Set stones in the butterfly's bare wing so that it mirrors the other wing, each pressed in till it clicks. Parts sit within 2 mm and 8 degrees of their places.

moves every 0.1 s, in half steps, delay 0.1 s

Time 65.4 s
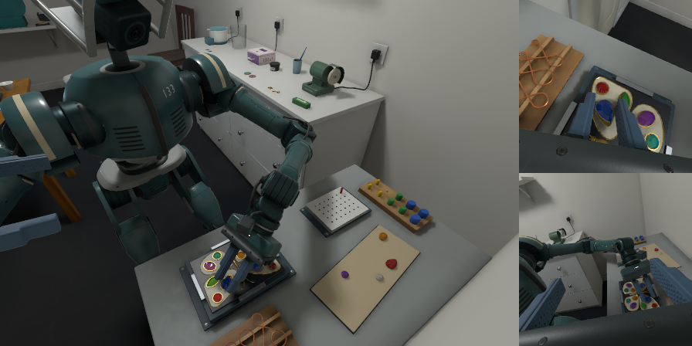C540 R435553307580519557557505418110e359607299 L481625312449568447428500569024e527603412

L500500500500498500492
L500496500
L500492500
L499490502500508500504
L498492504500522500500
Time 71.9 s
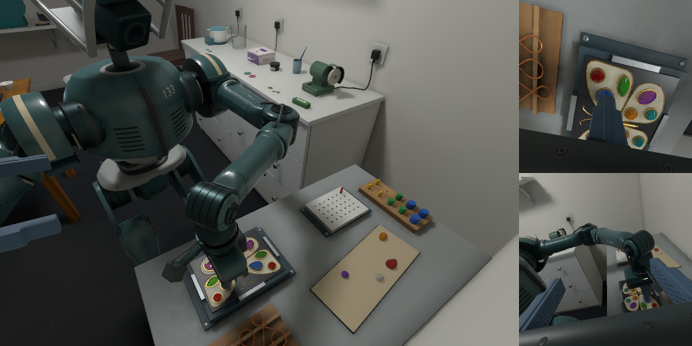C540 R435554307580519557557505418110e359607299 L481624314499600500446499584000e510576383

L502474501493500510500
L500490500498500505500
hold
hold
L502488501495492506540
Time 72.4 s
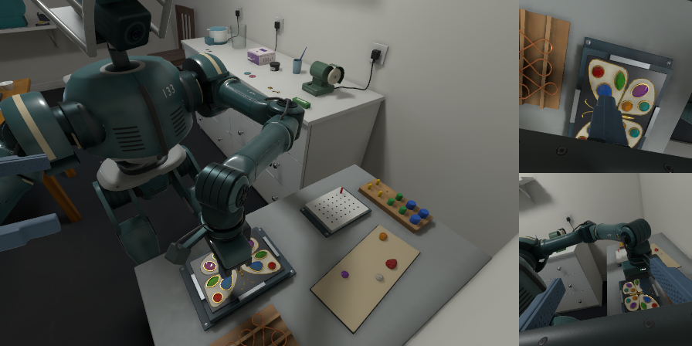C540 R435553307580519557557505418110e359607299 L481618314492600495446500584000e512575385

L502474501489486515540
L503460503481480522540
L499454508479476526540
L498450514476474529540
L498450519473472530540
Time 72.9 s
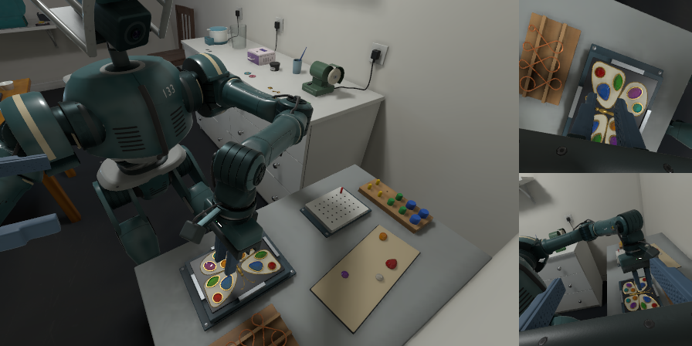C540 R435553307580519557557505418110e359607299 L481610315480596482435500576028e519576392

L498450523472472527540
L497450527471474524540
L496454529472476522540
L496460529476480520540e528524559
L496476518486488511537e514518533
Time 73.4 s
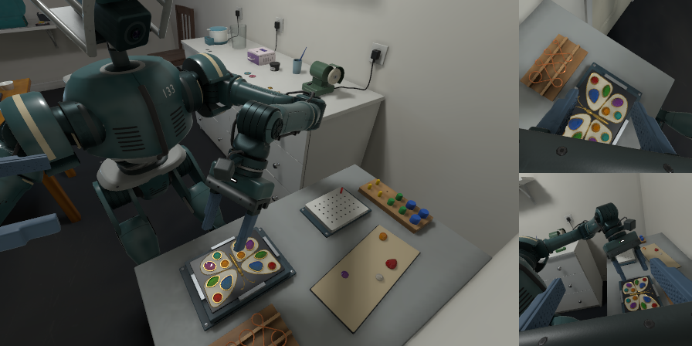C540 R435553307580519557557505418110e359607299 L481597321467582453419500558073e531580409

L499492506
hold
L500502500500500500500
hold
hold
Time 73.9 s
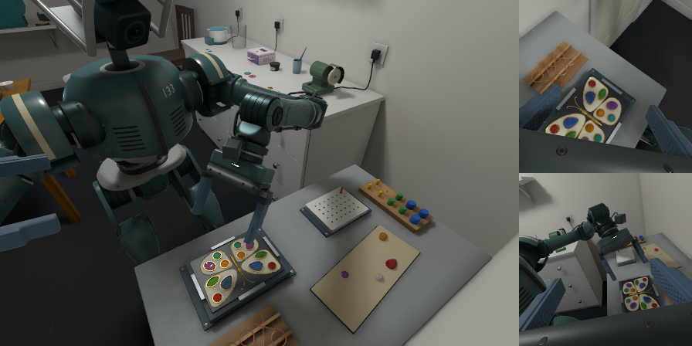C540 R435553307580519557557505418110e359607299 L480594323466577446416500554110e532583413

hold
hold
hold
hold
hold
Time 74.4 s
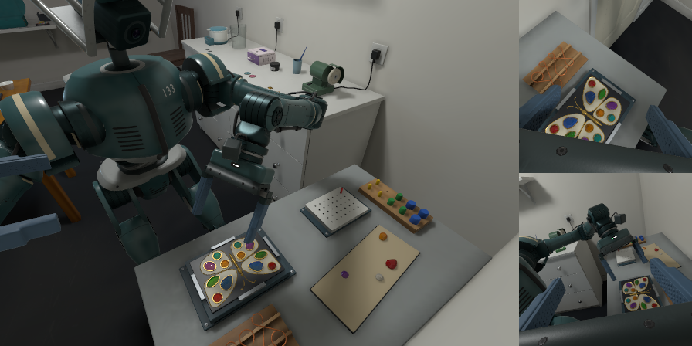C540 R435553307580519557557505418110e359607299 L480594323466577446416500554110e532583413

hold
hold
hold
hold
hold
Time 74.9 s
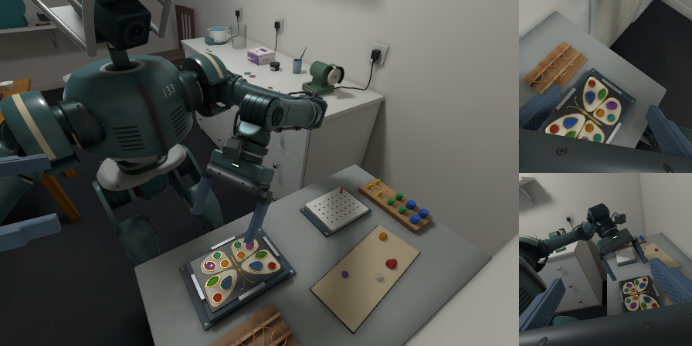C540 R435553307580519557557505418110e359607299 L480594323466577446416500554110e532583413

done
